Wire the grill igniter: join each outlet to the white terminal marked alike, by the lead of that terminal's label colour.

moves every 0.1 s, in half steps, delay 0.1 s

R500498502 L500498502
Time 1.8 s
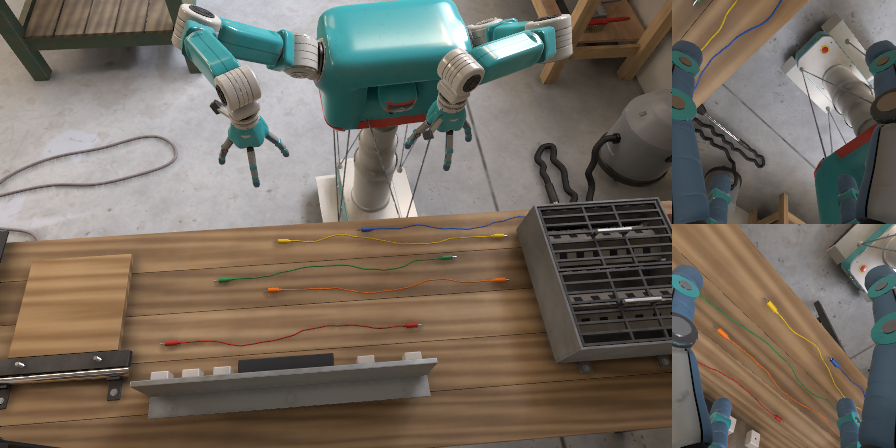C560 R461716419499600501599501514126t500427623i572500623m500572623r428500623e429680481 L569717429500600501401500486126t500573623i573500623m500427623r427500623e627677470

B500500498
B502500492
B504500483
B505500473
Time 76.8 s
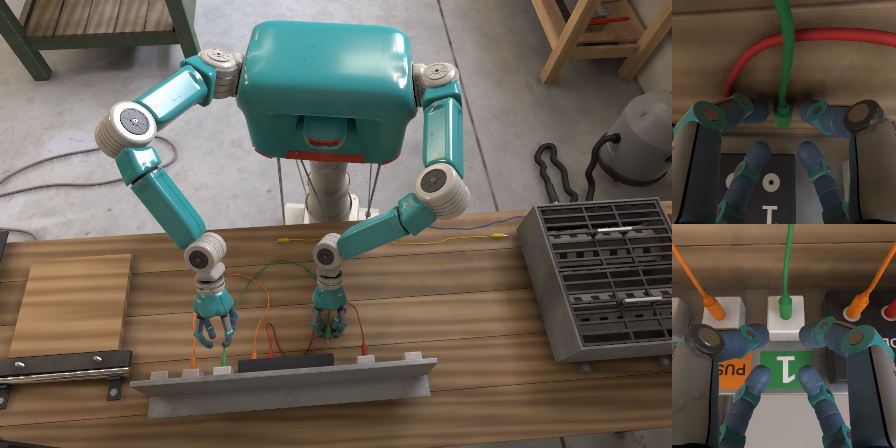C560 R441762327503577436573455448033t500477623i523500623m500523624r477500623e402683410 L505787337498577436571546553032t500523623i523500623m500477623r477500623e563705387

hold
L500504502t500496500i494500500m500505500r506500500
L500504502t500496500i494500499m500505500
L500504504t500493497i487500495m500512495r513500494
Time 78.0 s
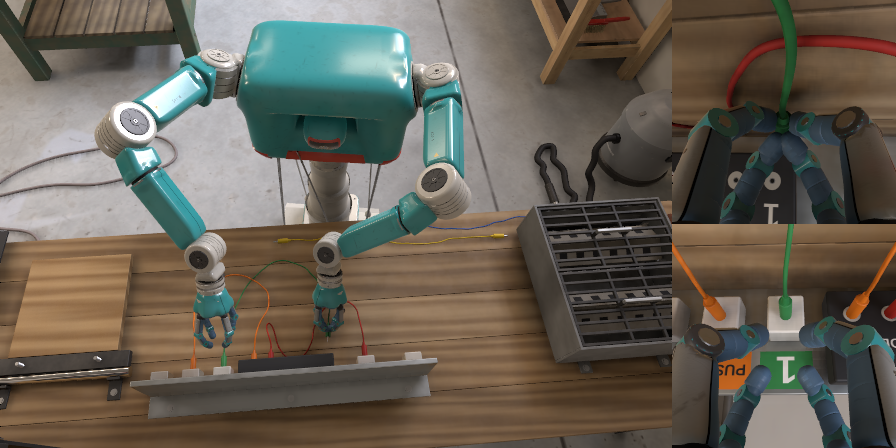C560 R441762327503577436573455448033t500477623i523500623m500523624r477500623e402683410 L505785339498577436572546552005t500512621i514500622m500494617r496500617e564705387

L501438512
L501434514
L501436514
L501450512
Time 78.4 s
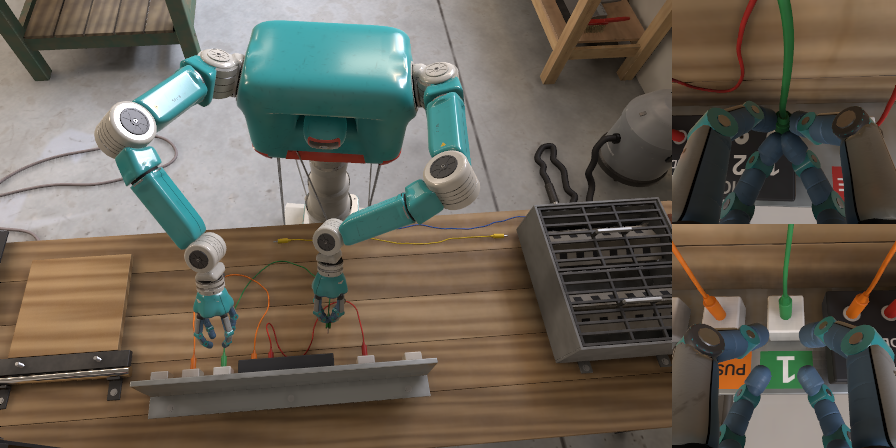C560 R441762327503577436573455448033t500477623i523500623m500523624r477500623e402683410 L505773341498577436572546552006t500513621i515500622m500494618r496500617e566696388

L501466508
L500484504
hold
hold
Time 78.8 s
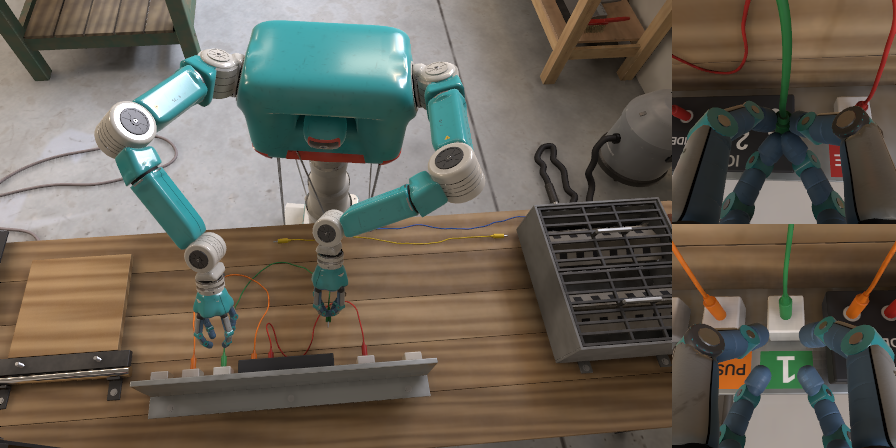C560 R441762327503577436573455448033t500477623i523500623m500523624r477500623e402683410 L505767342498577436572546552006t500513621i515500622m500494618r496500617e568691389

L496496496500498500500
L489494491500496500500
L479492481500494500500
L468490474500492500500
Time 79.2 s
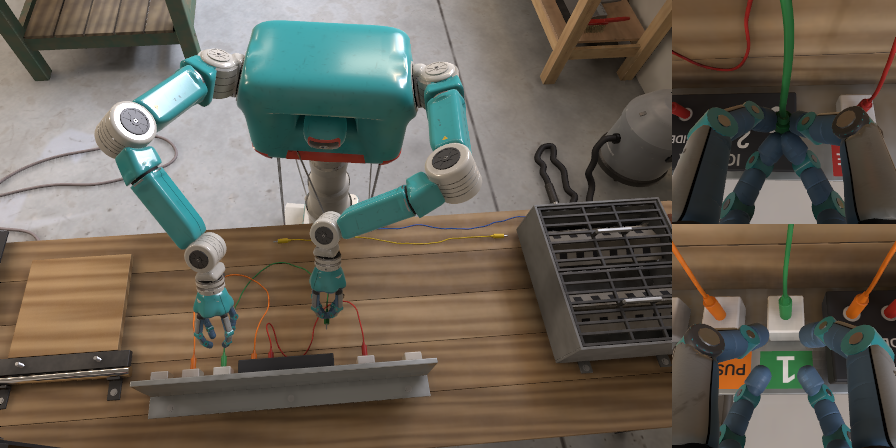C560 R441762327503577436573455448033t500477623i523500623m500523624r477500623e402683410 L503767340499577436571546554006t500513621i515500622m500494618r496500617e566691389

L466490470500492500500
L466490470498492500500
L474492478498494500500
L485494487
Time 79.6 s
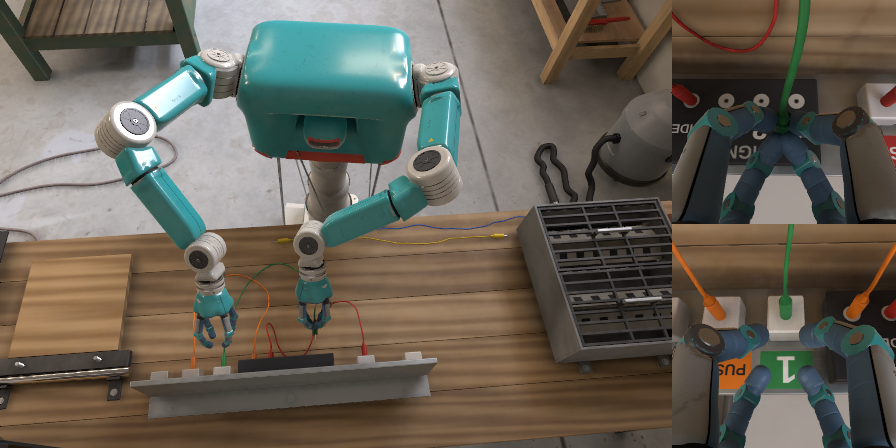C560 R441762327503577436573455448033t500477623i523500623m500523624r477500623e402683410 L496765333503576436568546558006t500513621i515500622m500494618r496500617e557694390

L494496494500498500500
hold
hold
hold
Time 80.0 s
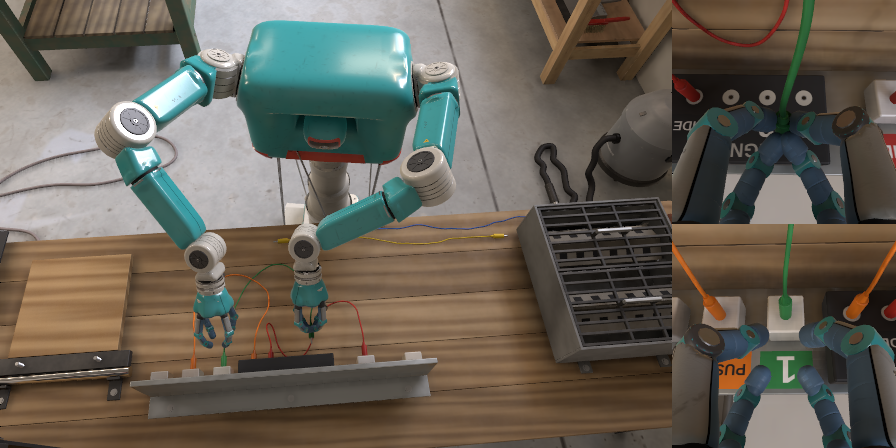C560 R441762327503577436573455448033t500477623i523500623m500523624r477500623e402683410 L495765332504577436567546559006t500513621i515500622m500494618r496500617e554696390

L506504500
L512514497
L518528493
L521538489
L521538485502498500500
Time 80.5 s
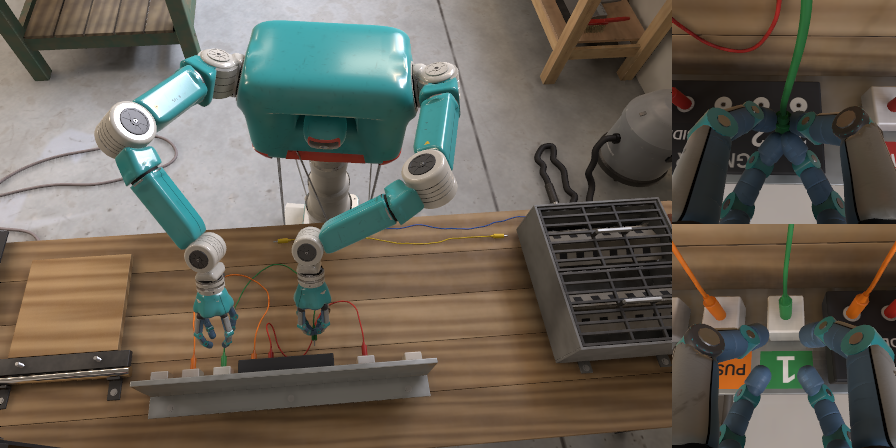C560 R441762327503577436573455448033t500477623i523500623m500523624r477500623e402683410 L497769331504577436567546559006t500513621i515500622m500494618r496500617e556698389

L517530483
L511518483
L507506482
L503500484
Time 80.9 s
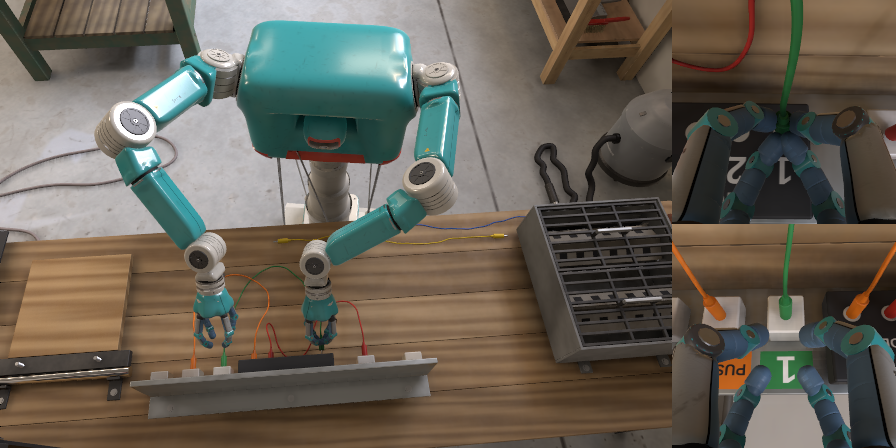C560 R441762327503577436573455448033t500477623i523500623m500523624r477500623e402683410 L501776327505577437566545560006t500513621i515500622m500494618r496500617e557703389

L501498488
L499496490
L499496492
Lt500486492i474499483m500515490r514500490
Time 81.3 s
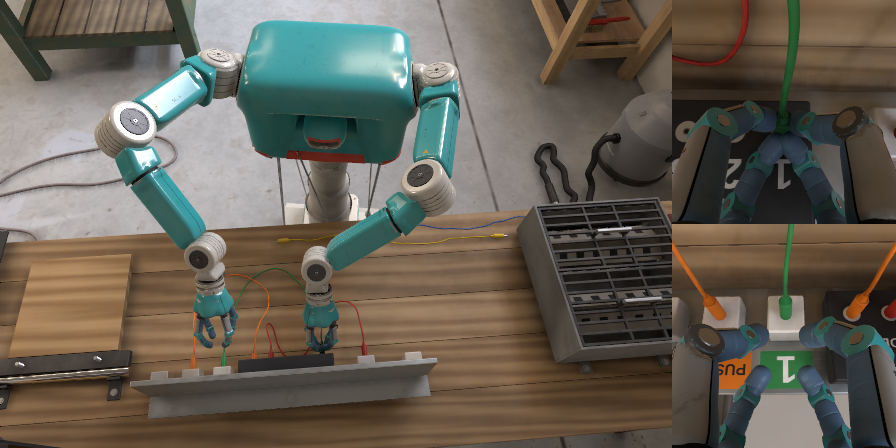C560 R441762327503577436573455448033t500477623i523500623m500523624r477500623e402683410 L501776324504577437566545560006t500513621i515500622m500494618r496500617e556704389

Lt500483490i471499480m500518487r517500487
Lt500481487i469499476m500521483r520500484
Lt500480486i468499474m500522482r521500482
Lt500476482i464499468m500526476r525500476
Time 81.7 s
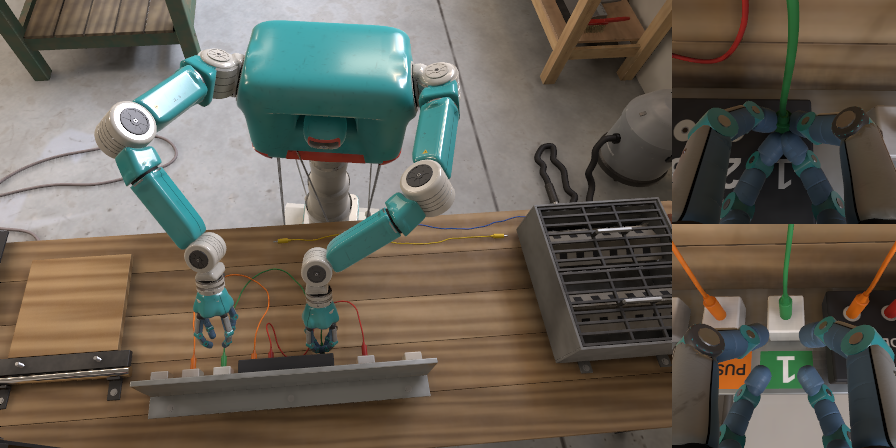C560 R441762327503577436573455448033t500477623i523500623m500523624r477500623e402683410 L501776323505577437566545560006t500513621i514500621m500494617r496500617e556704389

L502498498t500470473i459500454m500533463r532500463
L502498494t500469472i458500452m500533461r532500461
L503498490t500470472i458500451r532500461
L503498486t500471472
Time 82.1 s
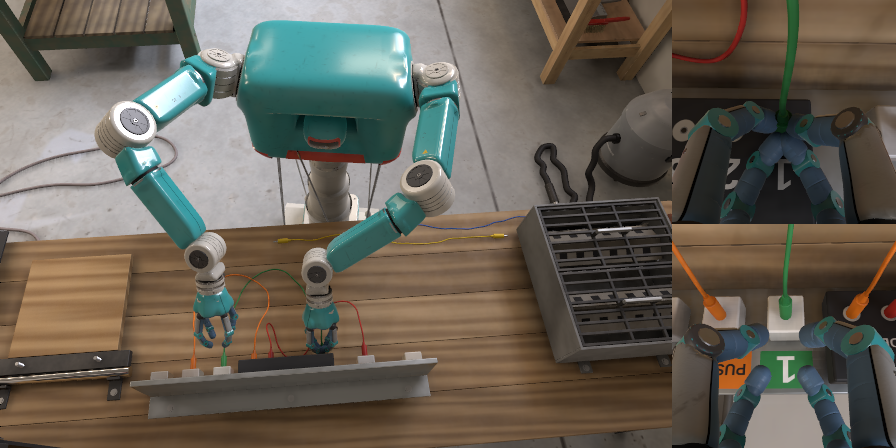C560 R441762327503577436573455448033t500477623i523500623m500523624r477500623e402683410 L501776323504577437567545560003t500511620i514500621m500495617r497500616e555705389

L503498484
L503498482
L503500484
L505500480
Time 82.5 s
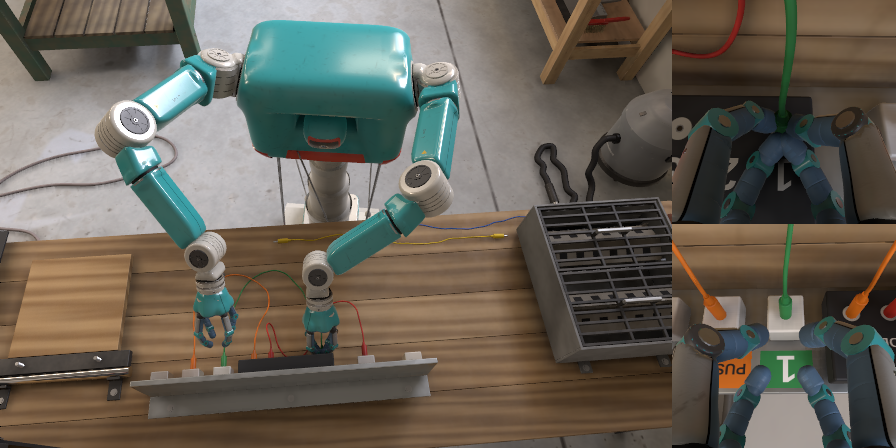C560 R441762327503577436573455449033t500477623i523500623m500523624r477500623e402683410 L501776321504578437566545560003t500511619i514500621m500495617r497500616e555705389

L507500478
L506500476
L506502476
L504502474
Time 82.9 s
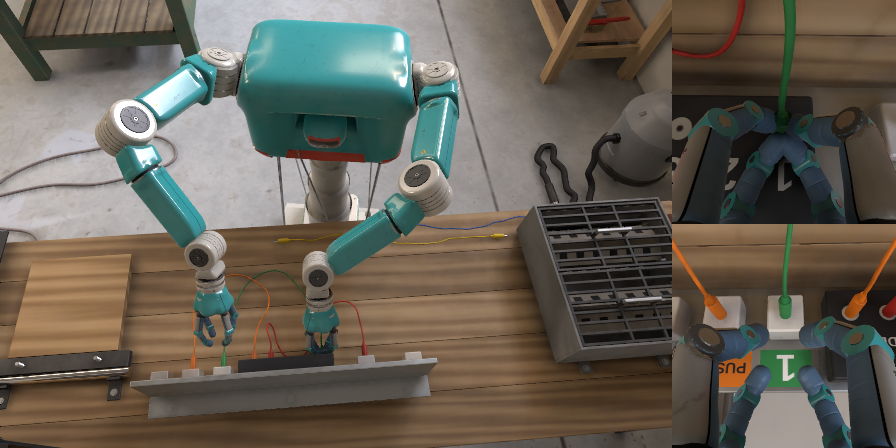C560 R441762327503577436573455449033t500477623i523500623m500523624r477500623e402683410 L501776321504578438567544560003t500511619i514500621m500495616r497500616e555706389

hold
L504500476
hold
L504498476
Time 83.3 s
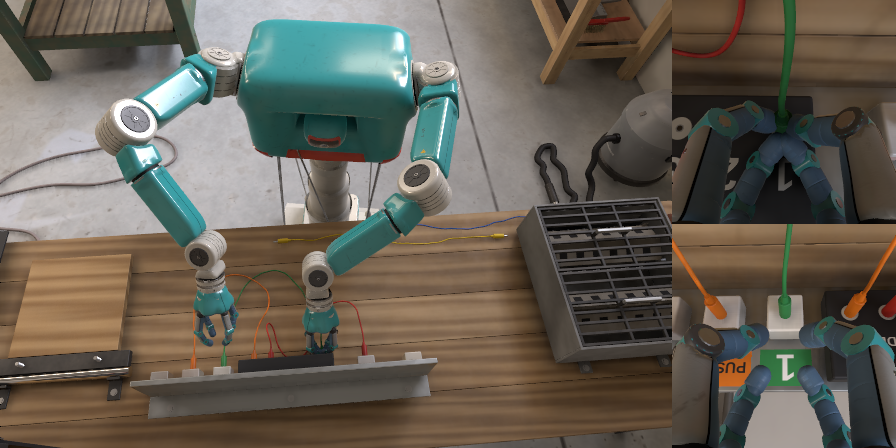C560 R441762328503577436573455449033t500477623i523500623m500523624r477500623e402683410 L501776321504578438567544560003t500511619i514500621m500495616r497500616e554706389

hold
hold
L507500478
L509500479
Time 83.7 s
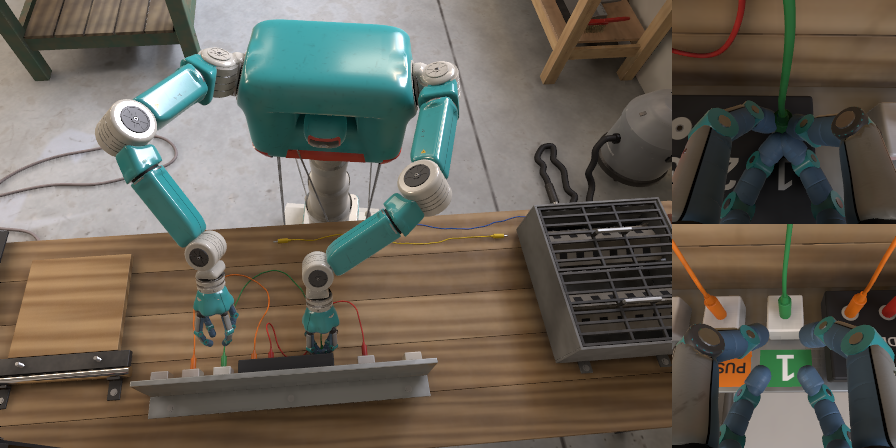C560 R441762327503577436573455449033t500477623i523500623m500523624r477500623e402683410 L501776321504578438567544560003t500511619i514500621m500495616r497500616e554706389

L508500477
L508500475
L510500473
hold
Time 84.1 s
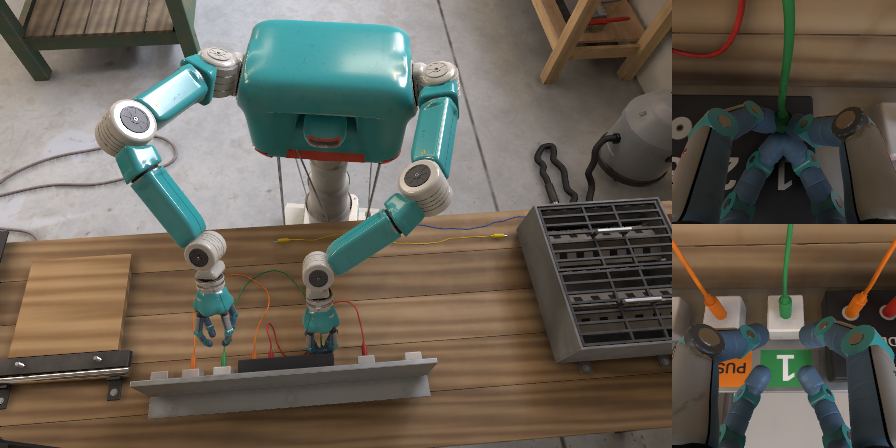C560 R441762327503577436573455449033t500477623i523500623m500523624r477500623e402683410 L501776321504578438567544560003t500511619i514500621m500495616r497500616e555706389

L510500471
L508498471
L508500469
hold
L508502471
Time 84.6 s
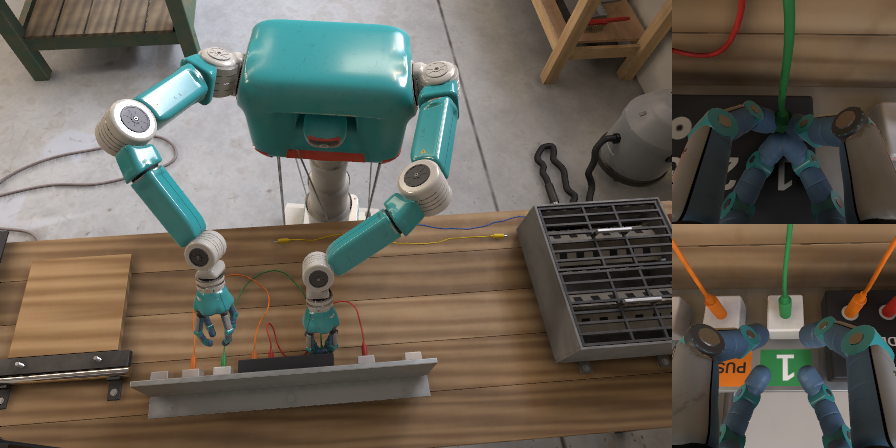C560 R441762328503577436573455449033t500477623i523500623m500523624r477500623e402683410 L501776321504578438567544560003t500511619i514500621m500495616r497500616e554706389

hold
hold
Lt500473477i459500458m500531468r530500468
L510502469t500484490i471500479m500518487r516500487
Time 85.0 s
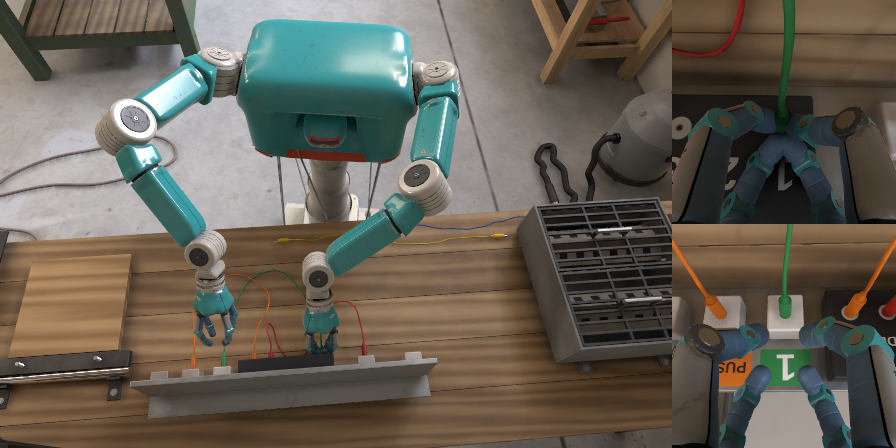C560 R441762328503577436573455449033t500477623i523500623m500523624r477500623e402683410 L501776321504578438567544560003t500511619i514500621m500495616r497500616e554706389

Lt500502501i496500498m500495503r493500504
Lt500509504i506500502m500485507r483500507
Lt500510504i507500502m500484506
Lt500510504i507500502m500481506r483500506
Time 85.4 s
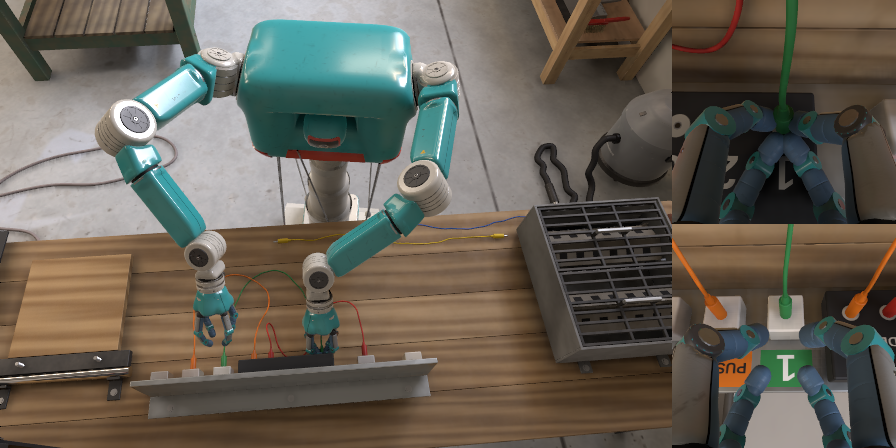C560 R441762327503577436573455449033t500477623i523500623m500523624r477500623e402683410 L501776320504578437567545559008t500515621i516500622m500493618r494500618e554706389

L508502477t500510502i509500502m500476506r478500506
L509496481t500504500i504500500m500473506r475500506
L509486487t500501499i502500500m500471506r473500506
L510472495t500498499m500470506r472500506
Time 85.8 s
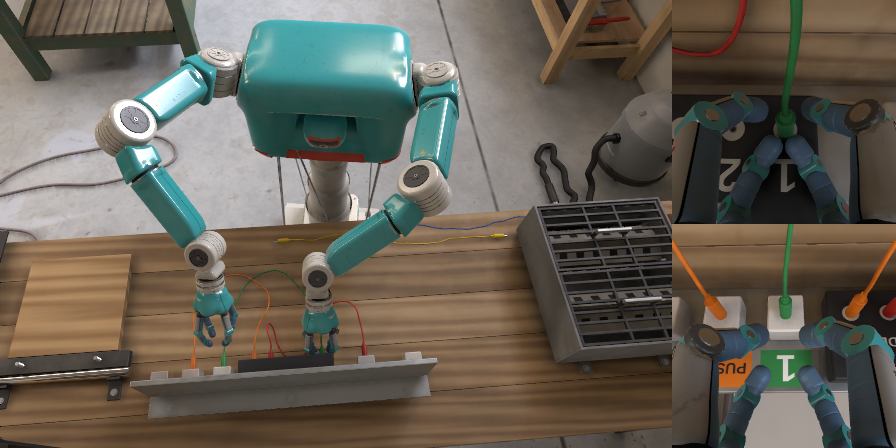C560 R441762327503577436573455449033t500477623i523500623m500523624r477500623e402683410 L501777321504577437567545559024t500525624i524500623m500487620r488500619e554706389

L508456505m500472505r474500505
L507446518m500476504r477500504
L503450522m500481503
L499460522m500488502r491500502
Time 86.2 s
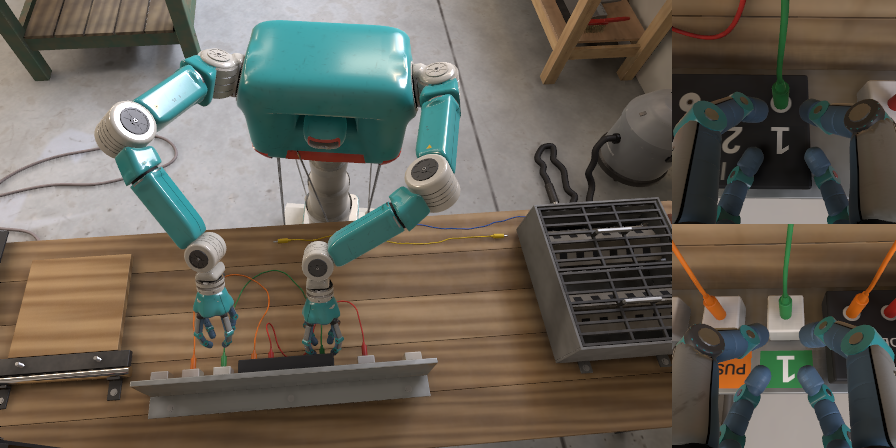C560 R441762327503577436573455448033t500477623i523500623m500523624r477500623e402683410 L501768324504577436567545559045t500523623i524500623m500465624r465500625e557700389

L497476518m500497501r508500499
L499488512m500512499r515500498
Lm500518498r516500498
hold
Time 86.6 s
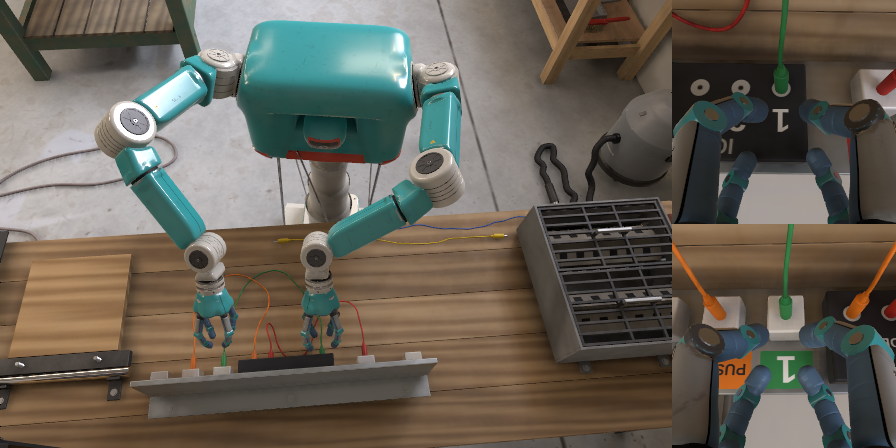C560 R441762327503577436573455448033t500477623i523500623m500523624r477500623e402683410 L501765327504577436566545559047t500523623i524500623m500463625r469500624e559695389

Lm500510498
R502498506500502500500 L506498506500498500500
R507498512500506500500 L517498511500494500500
R511500521500512500500 L534498522500488500500
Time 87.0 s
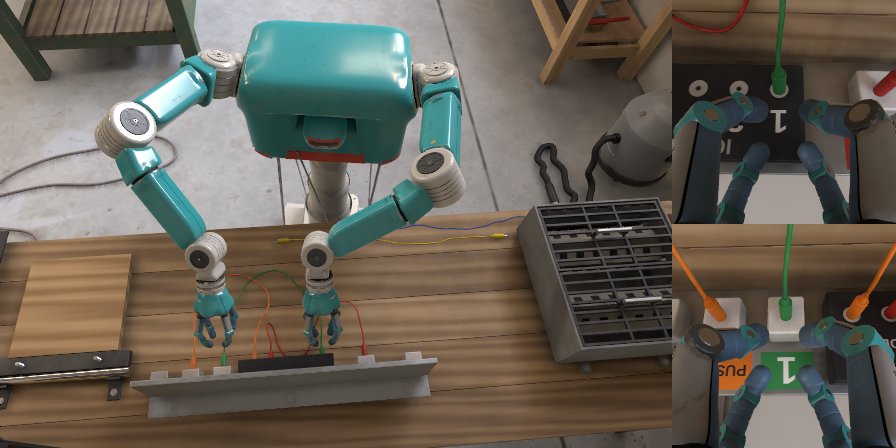C560 R441763327502577436572455448033t500477623i523500623m500523624r477500623e402683410 L502765328505577437566545560034t500523623i524500623m500476623r476500624e559695389

R516500533500518500500e514490497 L548500533500482500500
R523502545500524500500 L565502544498474500500
R528502552500530500500 L580502553498470500500
R528504556500534500500 L588504556500468500500
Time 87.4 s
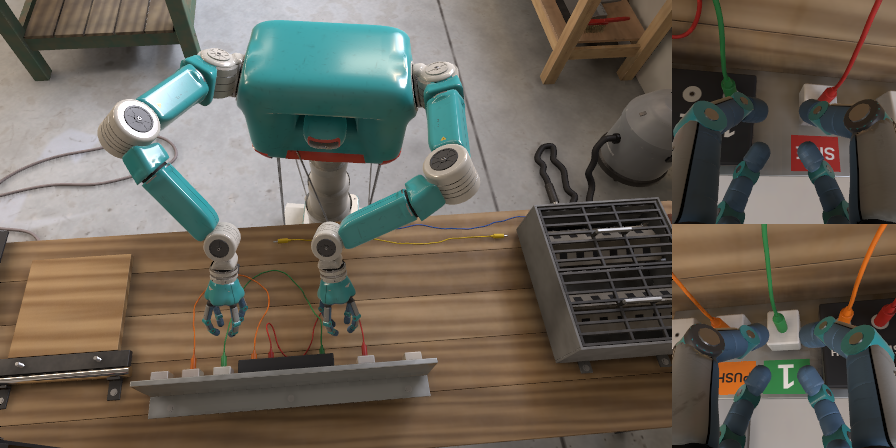C560 R445763335492577437563455437033t500477623i523500623m500523624r477500623e405681409 L514765335515577438555546570034t500523623i524500623m500476623r476500624e565692389

R530506558500536500500 L588504556500466500500
R530506558500536500500 L588504556500466500500
R530506558500536500500 L588504558500466500500
R530506558502536500500 L588504558500466500500
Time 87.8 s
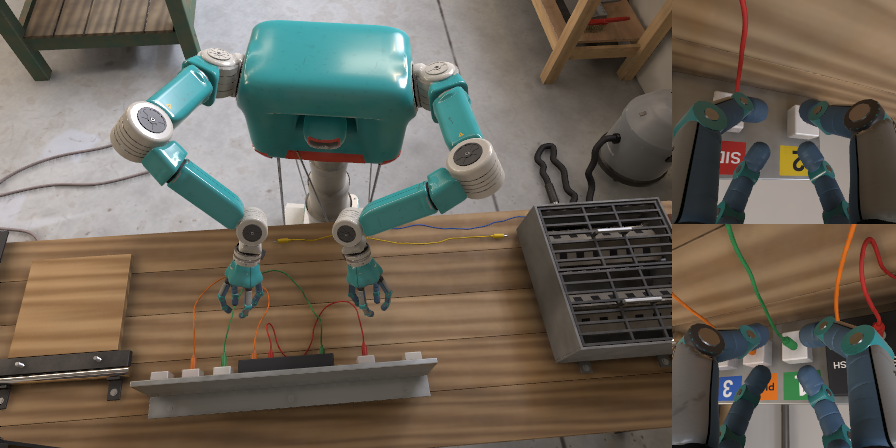C560 R450765347476577441545455423033t500477623i523500623m500523624r477500623e412680407 L534767348530577443536546581034t500523623i524500623m500476623r476500624e577688390

R530506560502536500500 L588504556502466500500
R530504560500534500500 L590504556502466500500
R530506560500534500500e553502490 L590504556500466500500
R532506558500536500500 L588504558500466500500
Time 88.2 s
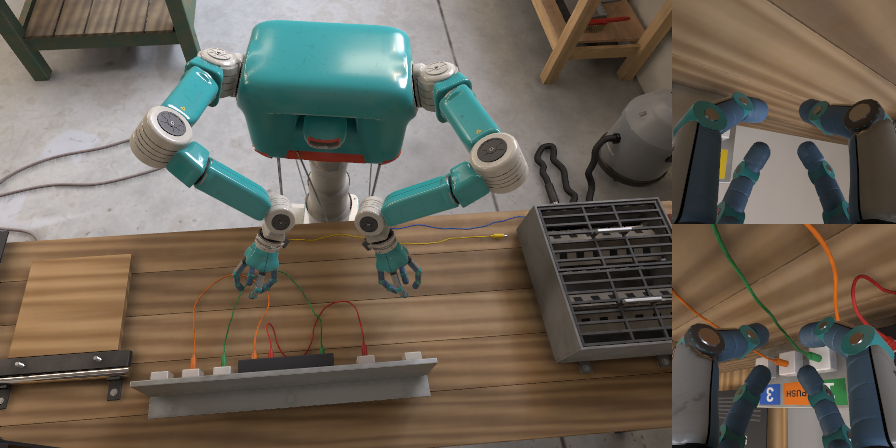C560 R456767360461577449523455414033t500477623i523500623m500523624r477500623e421681404 L554768361543577453515545588034t500523623i524500623m500476623r476500624e588687392

R530506558500536500500 L588504556500466500500
R528506558502536500500 L590504556500466500500
R530504558502536500500 L590504556500466500500
R530504558500534500500 L590504556500466500500
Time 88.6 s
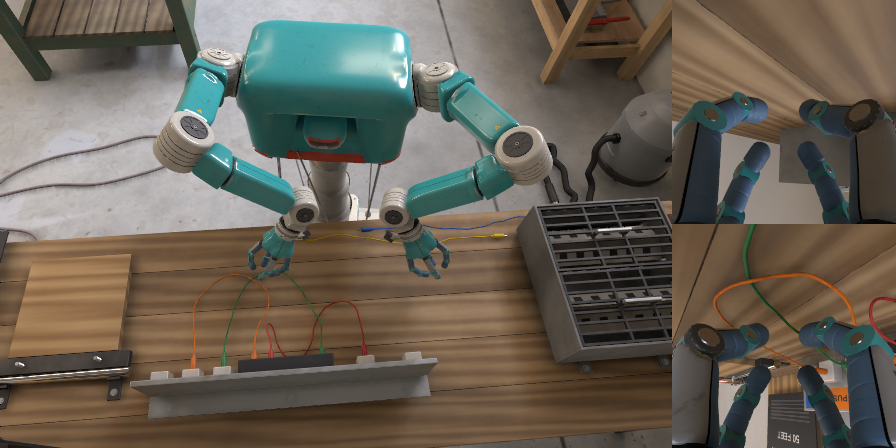C560 R463769373449577462499455411033t500477623i523500623m500523624r477500623e432683402 L573769373554577465492546589034t500523623i524500623m500476623r476500624e601687396

R528506556500534500500 L590504556500468498500
R528506556500536500500 L590502556500468498500
R528506558502536500500 L590504556500466500500
R528506558502536500500 L592504556500466500500
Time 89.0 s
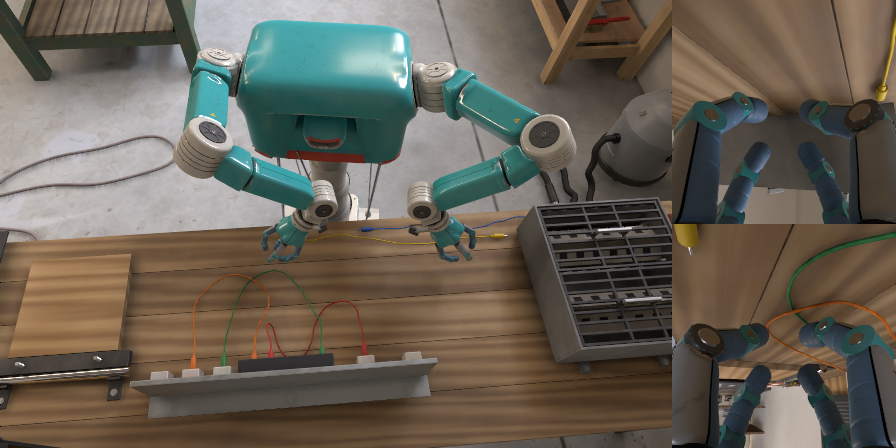C560 R469770385441577476475454414033t500477623i523500623m500523624r477500623e441686401 L593771386561577480470546584034t500523623i524500623m500476623r476500624e616687405

R528506556500534500500 L590504554500466500500
R525510550500530502500 L584506552500468500500
R523514547500528502500 L577510547500472500500e546502559
R517516537500522500500 L561516538500478500500
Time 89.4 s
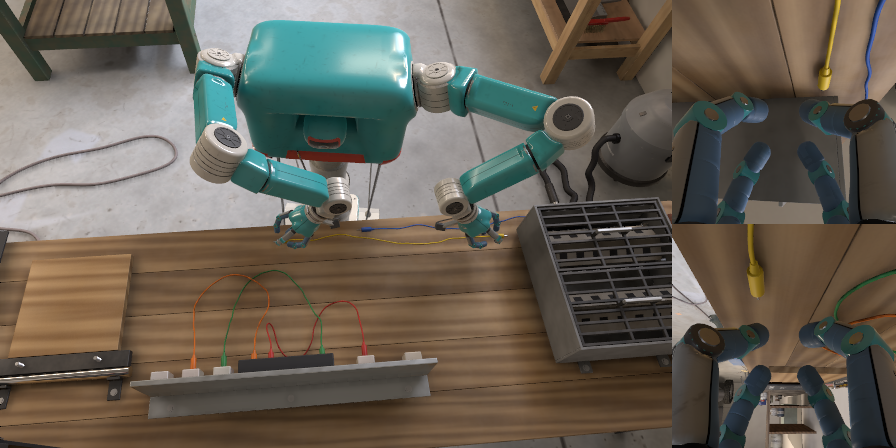C560 R474773397436576491456454423033t500477623i523500623m500523624r477500623e448690401 L612773398564577495450546574034t500523623i524500623m500476623r476500624e631688418

R512518525500516498500 L540518525500484500500
R507518514500510500500 L523518514500492498500
R502516506 L511516507
R500510502 L502510502500498500500
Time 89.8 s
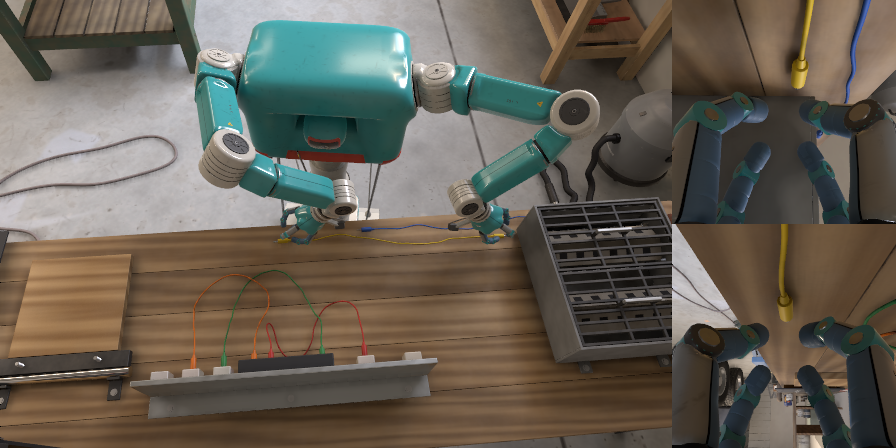C560 R477777402435576498448454428033t500477623i523500623m500523624r477500623e451695401 L620777403564576502444546569034t500523623i524500623m500476623r476500624e636690425

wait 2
L500498502
hold
R496500500 L500502504
R490506501 L505508508
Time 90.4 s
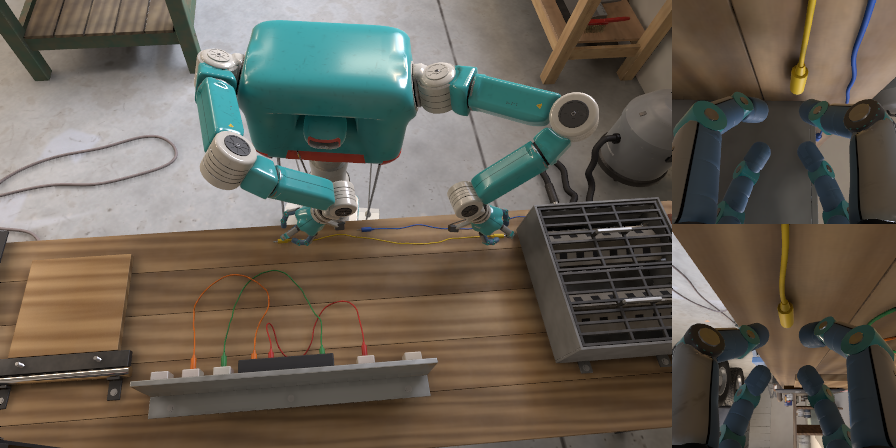C560 R477778402435576498448454428033t500477623i523500623m500523624r477500623e452696401 L620778403564577502443546568034t500523623i524500623m500476623r476500624e636691424

R482514499500498500500 L507516512500502500500
R474522500500496498500 L509526513
R474526498 L509530513
R480524499500498500500 L507526510
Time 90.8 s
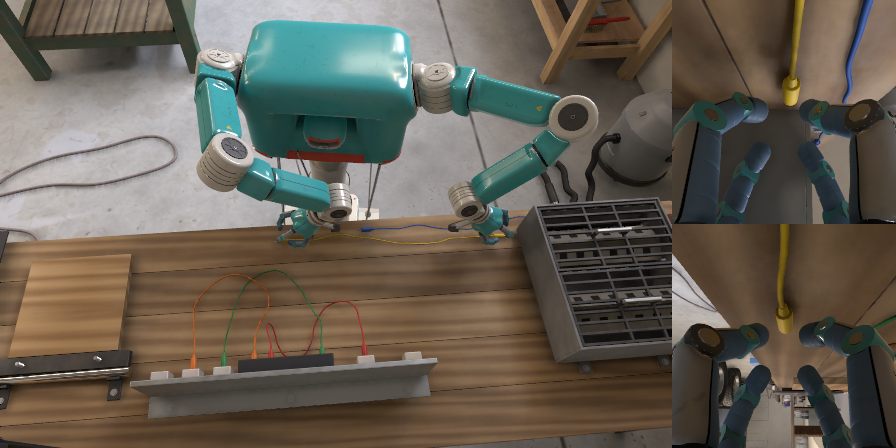C560 R473781401436577497449454427033t500477623i523500623m500523624r477500623e449697400 L621782405564577502444546569034t500523623i524500623m500476623r476500624e636693424

R490518501 L502520506
R496512502 L502512504e504516500
R500506500t500505500i496500500m500494499r505500500 L500506502t500495500i495500500m500505500r506500499e506514504
R500506500 L502506500t500497501
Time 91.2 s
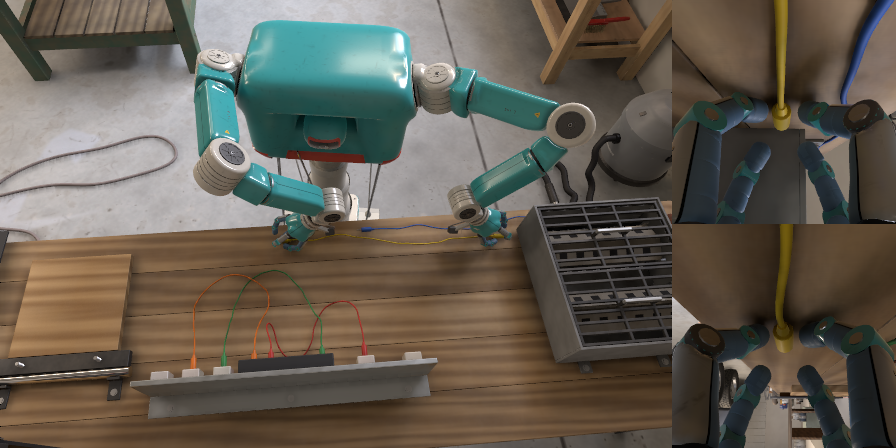C560 R470786401436577497449455427032t500478623i523500623m500523624r477500623e448700400 L622787406564576502444546569032t500522622i524500623m500476623r476500624e637696423

R500506500t500504501r505500500e508500501 L502506500t500497501i496500500m500505500r506500500
R500506500t500503501i497500501m500495500r505500500e508500501 L500506500t500497501i496500500m500505500r505500500
R502506500t500498501i502500501m500496500r505500500 L500506500t500501501i501500501m500505500r504500500
R502508502t500507496i489500495m500487494r514500493 L500506500t500498499i494500498m500508497r507500497
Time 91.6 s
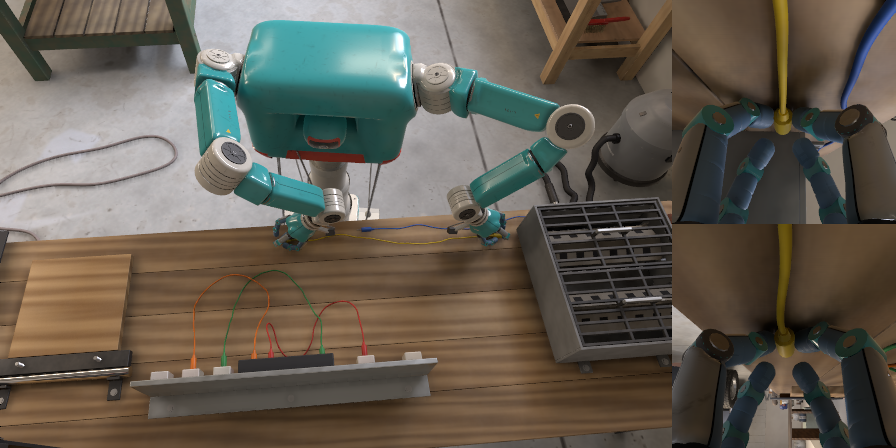C560 R470787401436577496449454427020t500484622i518500622m500518623r482500623e449700400 L622788406564576502444546569021t500516622i518500622m500481623r482500623e637697423

R502508502t500516490i476500485m500475484r525500483 L498508500t500488493i480500489m500521488r520500488
Rt500523484i468500476m500469474r532500473 L498508500502500502500t500480487i469500478m500530477r530500477
R502500502t500521485m500477480r523500480 L498502502t500479485i468500476m500527477r527500477
R502494502i471500478m500478483r520500484 L500494502m500522482r521500483
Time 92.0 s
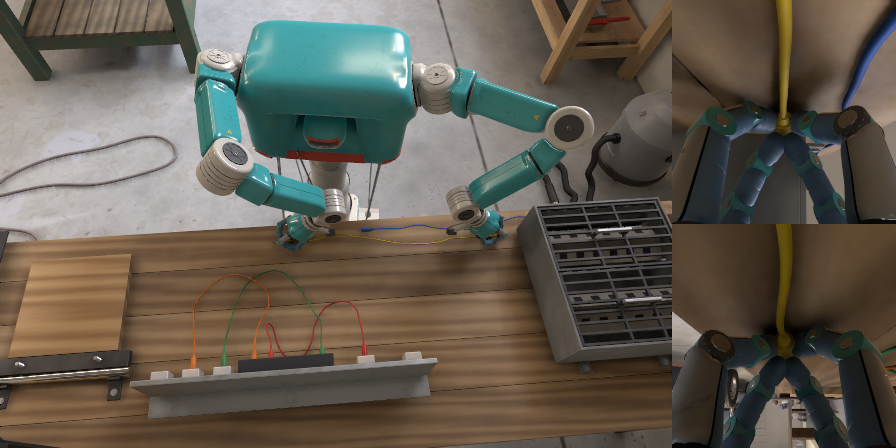C560 R471787401436577496449454427006t500487621i514500620m500506617r495500616e449700400 L621788406564576502444546569006t500513621i514500621m500494618r495500617e636697422

R504480502t500520486m500479484 L498480502t500480486m500521483
R506462502t500517489i473500482m500482487r517500488 L496462502t500483489i472500480m500518486r517500487
R506456502t500513493i479500488m500488493r511500493 L494456502t500488494i480500488m500511493r510500494
R506462502 L494462502t500489494
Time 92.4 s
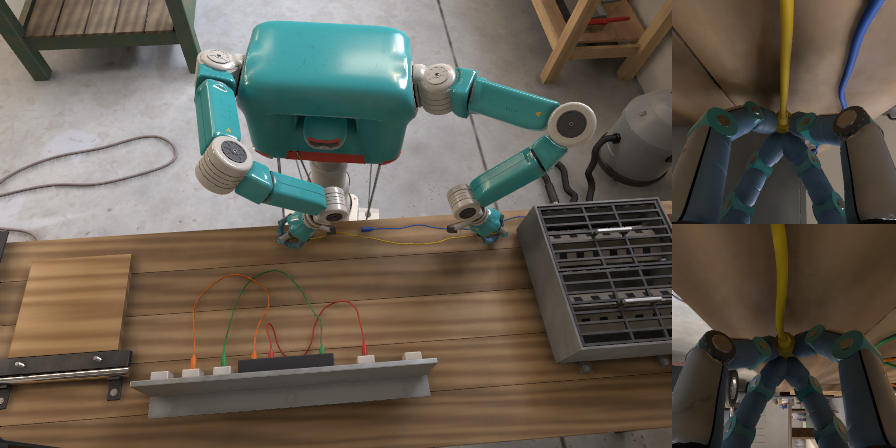C560 R471783401436577497449455427005t500488620i515500620m500506617r496500616e449698400 L621784406564577502443545569005t500512620i514500621m500494617r496500616e637695425

R504476502i479500487m500487492 L494476500t500493497i487500494m500504498r503500499
Rm500487491 Lt500492496
L500496500i487500493r504500498
hold
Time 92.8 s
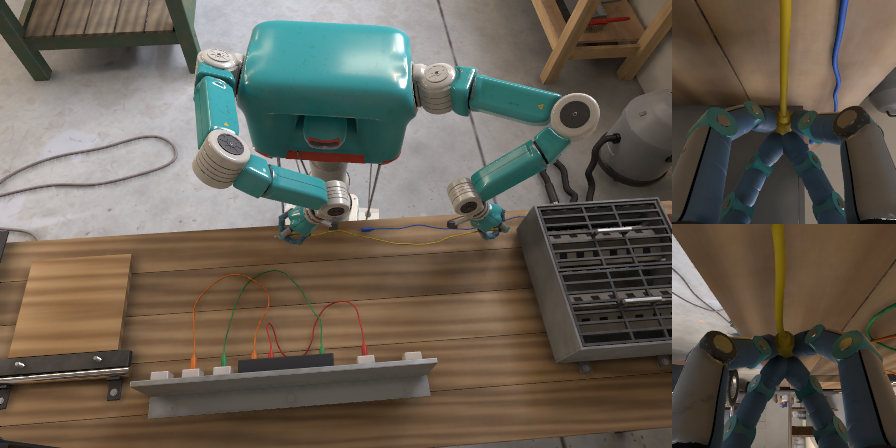C560 R472778401436577497449455427006t500487621i515500621m500507618r496500617e449694401 L620779406564577502443545569008t500514622i515500622m500493618r494500618e638693426

hold
hold
hold
R500498500
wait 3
R498506502
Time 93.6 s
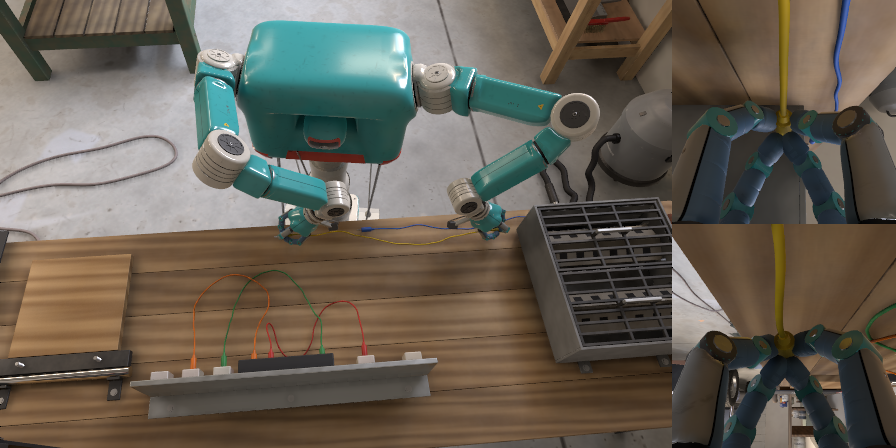C560 R472778401436577497449455427006t500487621i515500621m500507617r496500617e449694401 L620779406564577502443545569008t500514621i515500622m500493618r494500618e638693426

R496514502
R494522500
R494526500
R496524502
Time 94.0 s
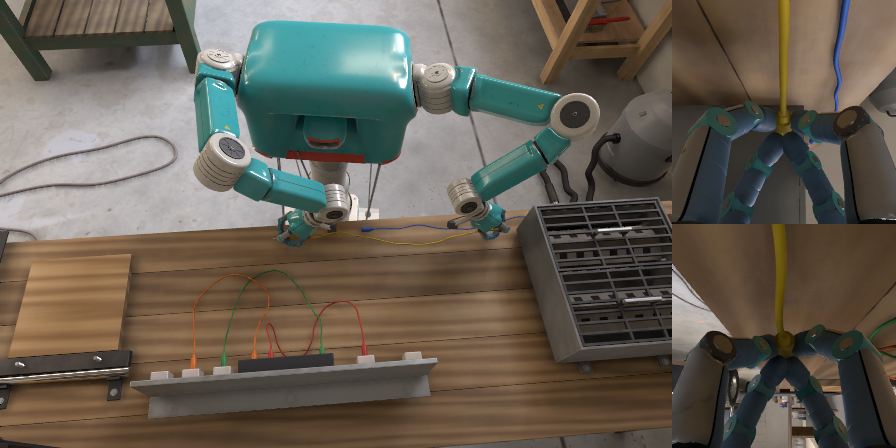C560 R471782401436577497449455427006t500487621i515500621m500507617r496500617e449697400 L620779406564577502443545569008t500514621i515500622m500493618r494500618e638693426

R498520502
R500512502
R500506502t500511494i483500491m500490494r509500494
R500502502t500504498i494500497m500496498r503500498
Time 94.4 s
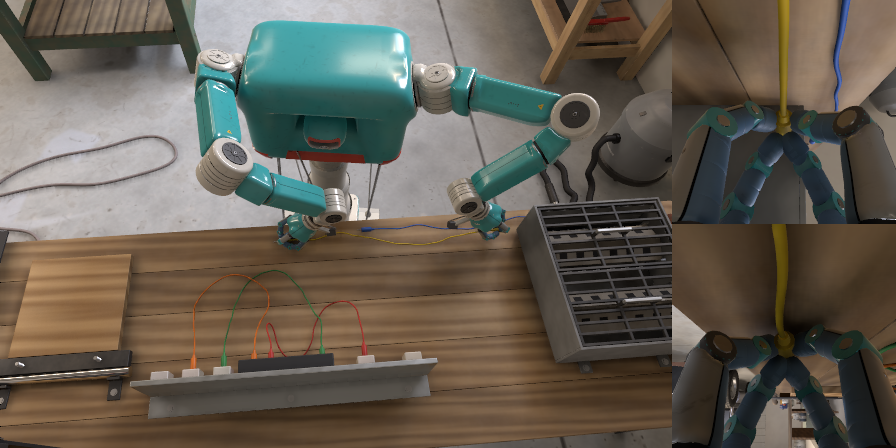C560 R471787401436577497449455427006t500487621i515500621m500507617r496500617e449700400 L620779406564577502443545569008t500514621i515500622m500493618r494500618e638693426

R500500500t500499500i501500500m500501500r499500500
Rt500498500i502500500m500502500r498500500
Rt500498500i502500500r498500500
Li487501493r505500497
R500500502 Li487501493
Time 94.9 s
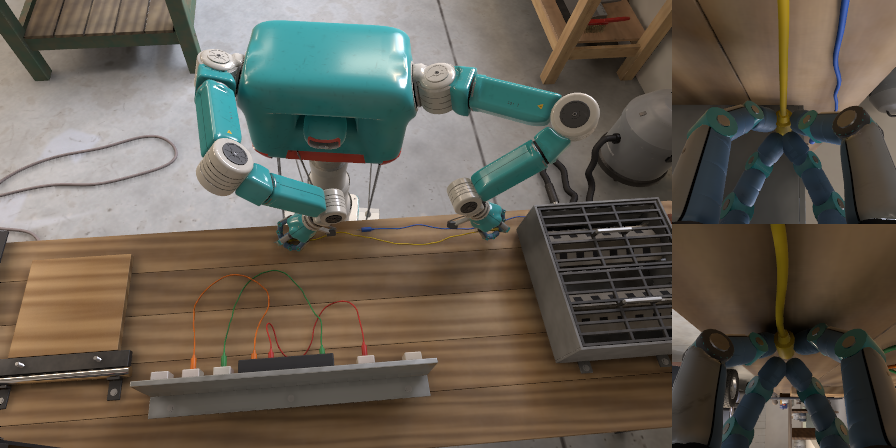C560 R471787401436577497449454427012t500485621i517500621m500509618r493500618e449700400 L620779406564577502443545569008t500514621i515500622m500493618r494500618e638693426

Rt500499500 Li487501493
Li487501493
Li487501493
R500502502t500496502i505500503m500505505r493500506 Li487502493
R500504502t500502500i497500500m500501502r497500503 Li487502493
R500506502t500512494i483500491m500487493r512500493 Li487502493
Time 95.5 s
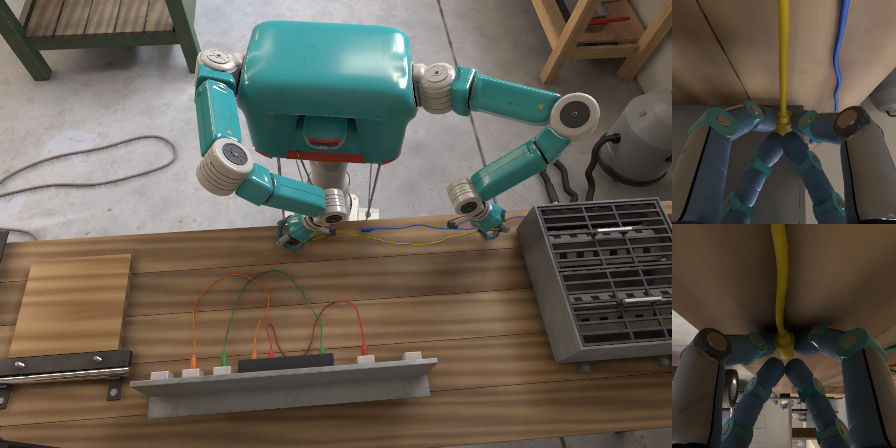C560 R471787401436577496449454427014t500484621i517500621m500512620r490500620e449700400 L620779406564577502443545569008t500514621i515500622m500493618r494500618e638693426

Rt500521487i471500480m500473479r527500479 Li487502493
Rt500521486i470500478m500474478r526500478 Li487502493
R500506502m500477482r522500482 Li487502493
Li487502493
